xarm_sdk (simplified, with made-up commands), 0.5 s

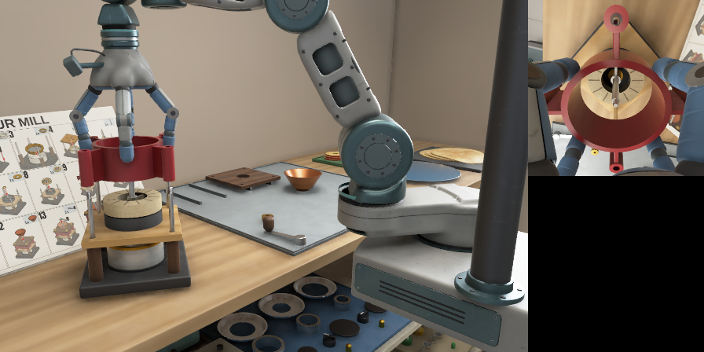R 471 405 239, 0 0 -100, 85 -53 0, 112, tips 0 -65 157, 66 0 157, 0 66 157, -65 0 157. Base. Camera -265 817 397, 68 -69 -26, -71 -70 0
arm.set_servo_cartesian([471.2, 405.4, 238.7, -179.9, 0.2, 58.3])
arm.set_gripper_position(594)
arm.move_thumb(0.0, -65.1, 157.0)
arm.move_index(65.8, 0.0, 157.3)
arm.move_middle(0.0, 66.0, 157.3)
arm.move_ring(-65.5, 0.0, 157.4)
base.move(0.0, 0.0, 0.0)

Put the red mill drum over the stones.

arm.set_servo_cartesian([470.2, 404.7, 232.3, -180.2, 0.2, 58.3])
arm.set_gripper_position(515)
arm.move_thumb(0.0, -48.1, 156.1)
arm.move_index(41.7, 0.0, 155.3)
arm.move_middle(0.0, 41.8, 155.2)
arm.move_ring(-41.5, 0.0, 155.3)
